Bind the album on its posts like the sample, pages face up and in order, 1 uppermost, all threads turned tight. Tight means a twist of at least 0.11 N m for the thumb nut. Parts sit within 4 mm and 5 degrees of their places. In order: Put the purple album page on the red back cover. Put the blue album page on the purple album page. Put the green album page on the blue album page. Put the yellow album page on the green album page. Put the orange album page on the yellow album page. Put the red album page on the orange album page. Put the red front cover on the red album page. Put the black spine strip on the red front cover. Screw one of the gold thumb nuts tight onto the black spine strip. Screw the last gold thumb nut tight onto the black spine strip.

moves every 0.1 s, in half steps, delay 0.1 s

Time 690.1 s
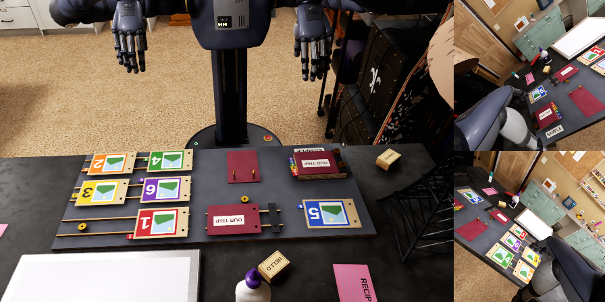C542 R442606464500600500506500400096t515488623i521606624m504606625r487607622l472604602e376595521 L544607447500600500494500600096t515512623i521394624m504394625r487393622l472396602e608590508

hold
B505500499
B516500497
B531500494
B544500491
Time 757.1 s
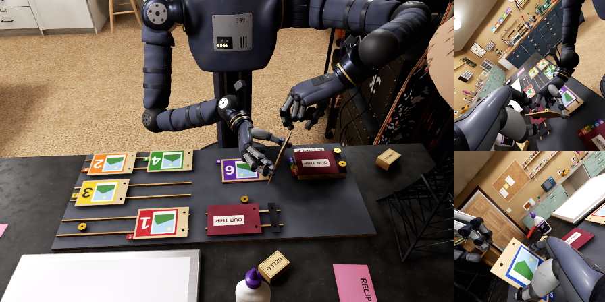C542 R527647409585522452451499413086t515498624i523600626m507598625r490543556l478542551e434673485 L539622409485598490599515506025t515474624i524433625m507433625r490459566l479461560e617591473

R490472506507490533500e473454444 L523482509509454498500
R488474508507490533500 L525484508506454498500
R489478509507488533500 L525482508506452498500
R489486509509488535500 L523482509506452498500
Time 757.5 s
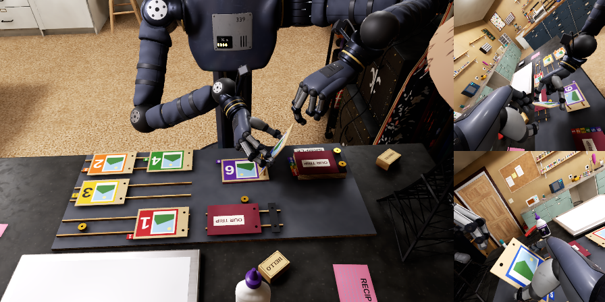C542 R524643411580545461460492409086t515498624i523600626m507598625r490543556l478542551e429664474 L544618410490599491590512542025t515474624i524433625m507433625r490459566l479461560e623586481

R485494510509490535500 L523482509507452496500
R482502513507490533500 L525482508507452496500e511472528
R480510514507490533500 L525482508507452496500e506468526
R480514514507490533500 L525482508506452498500
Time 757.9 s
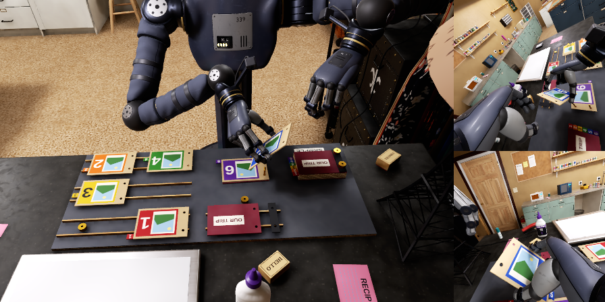C542 R521644413570564469468489406086t515498624i523600626m507598625r490543556l478542551e427657469 L549615412495600493573508568025t515474624i524433625m507433625r490459566l479461560e625582486

R480518514507490533500e485468479 L525484508506452498500
R479522515507490533500 L524484506507452496500
R479524515507490533500 L521484506507456496500
R479524515507490533500 L518486506506462498500
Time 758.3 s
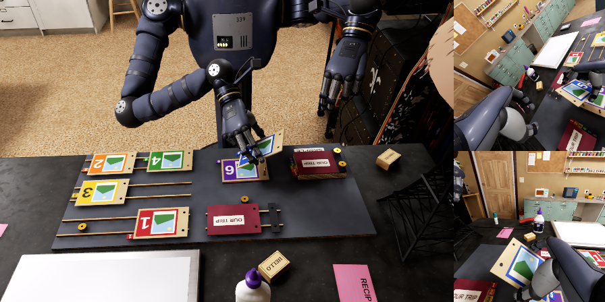C542 R516649417553582477479487403086t515498624i523600626m507598625r490543556l478542551e424651464 L555611414499600497543503590025t515474624i524433625m507433625r490459566l479461560e626577490

R479526515507490533500 L515490505504470499500
R482526516507490533500 L511492504502480499500
R482526516507490533500 L506496500502490499500
R480524517507490533500e501474483
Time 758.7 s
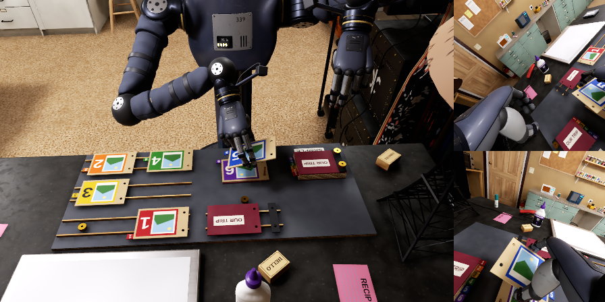C542 R510656421529595486491488401086t515498624i523600626m507598625r490543556l478542551e424646461 L558609415500600500524500597025t515474624i524433625m507433625r490459566l479461560e625574491

R480526517509490535500
R482524516507490533500 L498498501
R485522516506490529500t499511501i500498501m500490501
R485520513505492525500
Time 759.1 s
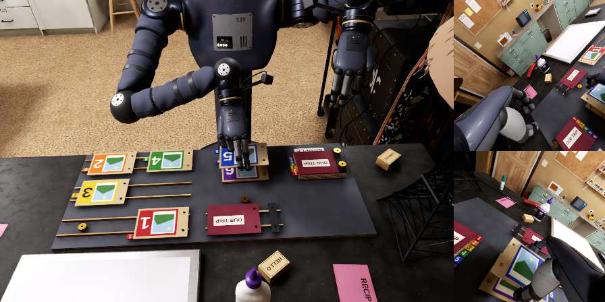C542 R505661425506600493501492400086t515498624i523600626m507598625r490543556l478542551e425642458 L558609415500600500524500597025t515474624i524433625m507433625r490459566l479461560e625574490

R491520508504496517500
R495520504503498510500 L500500500
R497514503501498504500
hold
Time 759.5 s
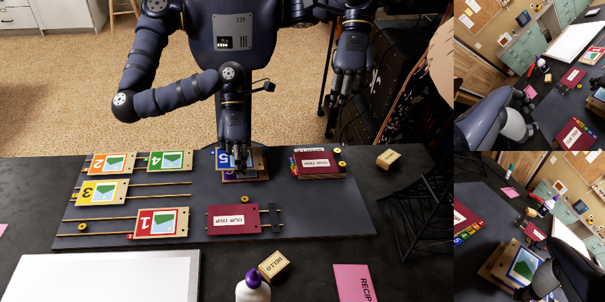C542 R503665426497600495504495400086t515498624i523599626m507598626r490543556l478542551e425641458 L558609415500600500524500597025t515474624i524433625m507433625r490459566l479461560e625574490

hold
hold
hold
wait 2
R508502501499498496500
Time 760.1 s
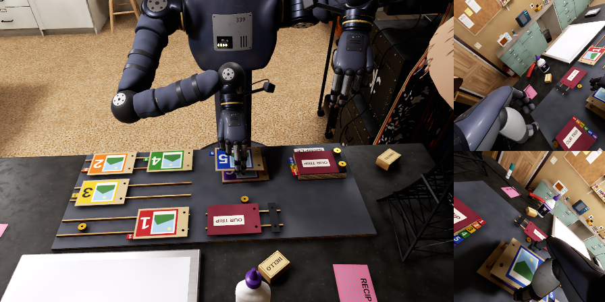C542 R503665426497600495504495400086t515498624i523599626m507598626r490543556l478542551e425641458 L558609415500600500524500597025t515474624i524433625m507433625r490459566l479461560e625574490

R516506500498498494500
R517506501498498494500
R514506501498498494500
R508506501
